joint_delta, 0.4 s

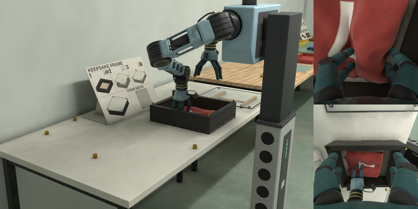R joints 80 65 -98 138 76 -77 -106, 321 -173 1001, 0 9 -100, -100 0 0, 112, tips 19 -66 131, 19 66 131, -19 66 131, -19 -66 131. L joints 65 18 -108 93 63 -67 -3, 365 20 828, 0 -1 -100, -3 100 -1, 73, tips 19 57 131, 19 -33 131, -19 -33 131, -19 54 131. Torso joints 812. Base. Camera -575 1591 1446, 54 -79 -30, -82 -57 0

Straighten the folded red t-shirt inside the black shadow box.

Rt500501500i500500500m500500499r500500500 L506504504511504493502501t500500500i500499500m500499500r500503500 B500500500
